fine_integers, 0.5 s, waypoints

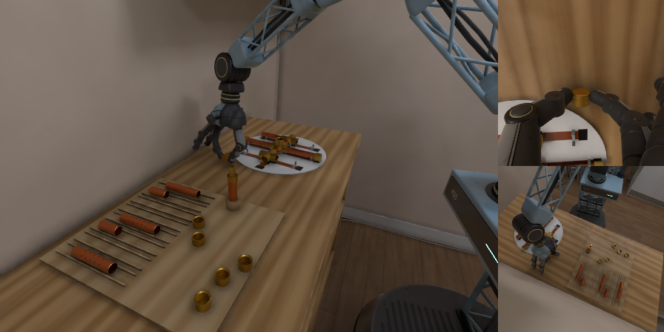R 809 -145 38, 8 9 -99, 95 -32 5, 23, tips 0 -24 176, 30 111 166, 0 22 178, -30 112 167. Base. Camera 498 631 437, 25 -85 -47, -96 -29 1
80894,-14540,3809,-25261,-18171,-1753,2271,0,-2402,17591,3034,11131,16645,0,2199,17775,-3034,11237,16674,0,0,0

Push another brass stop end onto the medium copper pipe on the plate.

78845,-27443,6501,-30449,-8093,-1818,794,0,-1465,17258,3034,9883,17427,0,692,17243,-3034,9800,17525,-7,0,5
